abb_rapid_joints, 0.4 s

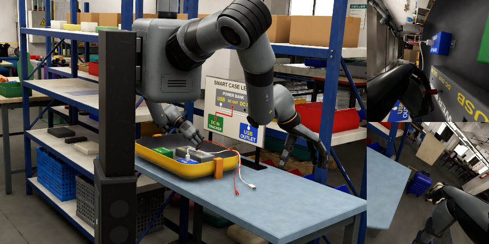R joints -54 108 7 141 7 -38 97, 389 -292 261, 0 0 -100, 100 0 0, 96, tips 17 -13 122, 29 106 123, 6 107 125, -18 107 121. L joints -5 72 -52 56 2 62 -13, 377 531 78, 67 -6 -74, -2 99 -10, 1, tips 17 -32 108, 24 -53 109, 6 -45 66, -13 -42 58. Torso joints 820. Base. Camera -326 -1365 651, 30 93 -22, 95 -30 4
T_ROB_R: MoveAbsJ [-54.1,108.4,7.1,141.3,7.1,-37.8,97.2], vmax, fine, tool0;
T_ROB_R: g_MoveTo 96.0;
T_ROB_R: Set_thumb [16.8,-12.7,121.9];
T_ROB_R: Set_index [29.1,106.0,123.5];
T_ROB_R: Set_middle [5.6,107.0,124.6];
T_ROB_R: Set_ring [-18.0,106.8,121.1];
T_ROB_L: MoveAbsJ [-5.1,71.5,-51.6,56.0,2.1,62.3,-13.2], vmax, fine, tool0;
T_ROB_L: g_MoveTo 0.9;
T_ROB_L: Set_thumb [17.4,-31.5,108.0];
T_ROB_L: Set_index [24.5,-52.8,108.9];
T_ROB_L: Set_middle [5.6,-45.0,65.6];
T_ROB_L: Set_ring [-13.4,-42.0,58.4];
Set_torso [820.4];
Set_base [0.0,0.0,0.0];

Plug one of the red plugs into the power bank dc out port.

T_ROB_R: MoveAbsJ [-54.1,108.3,7.1,141.3,7.1,-37.9,97.1], vmax, fine, tool0;
T_ROB_L: MoveAbsJ [-5.1,71.7,-51.7,55.9,2.1,62.7,-13.0], vmax, fine, tool0;
T_ROB_L: g_MoveTo 0.0;
T_ROB_L: Set_thumb [19.5,-36.5,106.7];
T_ROB_L: Set_index [23.4,-48.5,106.1];
T_ROB_L: Set_middle [5.6,-45.0,65.1];
T_ROB_L: Set_ring [-13.5,-42.0,58.5];
